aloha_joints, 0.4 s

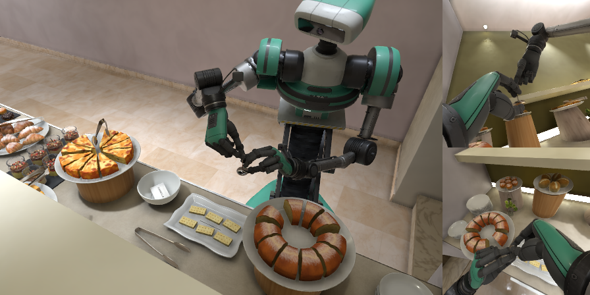R joints 65 46 -21 97 71 -90 57, 583 -218 304, -4 63 -78, 96 -19 -20, 0, tips 14 42 124, 17 51 125, 7 45 63, -10 43 56, -22 42 51. L joints 36 -4 -41 85 -14 14 42, 565 -202 251, 54 -83 -14, -21 2 -98, 22, tips 15 -27 125, 23 -64 126, 7 -64 125, -10 -41 62, -21 -40 56. Torso joints 203. Camera 1218 -126 809, -78 -18 -60, -23 97 0
[0.632, -0.062, -0.708, 1.482, -0.240, 0.237, 0.731, 0.23, 0.015, -0.027, 0.125, 0.023, -0.064, 0.126, 0.007, -0.064, 0.125, -0.010, -0.041, 0.062, -0.021, -0.040, 0.056, 1.143, 0.802, -0.371, 1.700, 1.234, -1.573, 0.990, 0.00, 0.014, 0.042, 0.124, 0.017, 0.051, 0.125, 0.007, 0.045, 0.063, -0.010, 0.043, 0.056, -0.022, 0.042, 0.051, 0.203]

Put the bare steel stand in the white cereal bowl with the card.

[0.617, -0.034, -0.711, 1.526, -0.235, 0.224, 0.739, 0.22, 0.015, -0.028, 0.125, 0.023, -0.065, 0.126, 0.007, -0.064, 0.125, -0.010, -0.041, 0.065, -0.021, -0.039, 0.058, 1.149, 0.804, -0.368, 1.662, 1.238, -1.568, 0.955, 0.00, 0.016, 0.050, 0.122, 0.018, 0.044, 0.122, 0.007, 0.045, 0.063, -0.010, 0.043, 0.056, -0.022, 0.042, 0.051, 0.203]
